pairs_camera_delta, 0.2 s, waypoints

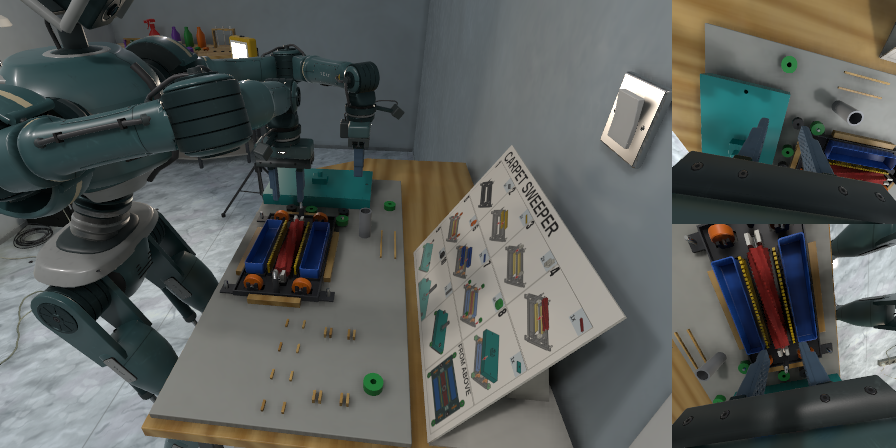R -102 -63 845, 0 84 55, -99 -6 10, 42. L 56 -139 956, 0 84 55, -11 54 -83, 42. Base. Camera 543, 0 -83 -55

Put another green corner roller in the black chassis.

R: position x=+18 y=-26 z=+41 rotation rx=+0.3 ry=+0.1 rz=-0.3 | L: position x=+21 y=-25 z=+37 rotation rx=+0.7 ry=+0.1 rz=-0.2
